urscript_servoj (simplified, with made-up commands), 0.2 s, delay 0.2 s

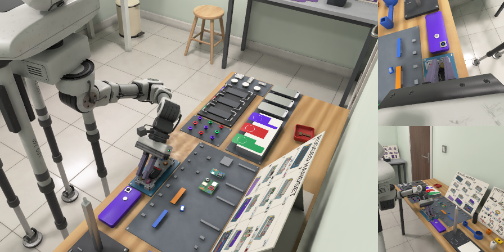R joints -76 66 81 139 73 78 38, 532 -110 41, -11 -70 -71, -99 16 -1, 15. Torso joints 487. Base. Camera 918 -726 870, -26 71 -65, 93 37 3
servoj([-1.3273, 1.1458, 1.4212, 2.4207, 1.2671, 1.3570, 0.6636])
rq_move(220)
set_torso([0.487])
set_base([0.000, 0.000, 0.0000])

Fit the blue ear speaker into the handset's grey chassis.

servoj([-1.1602, 1.1888, 1.3476, 2.2493, 1.1500, 1.4491, 0.8289])
rq_move(188)
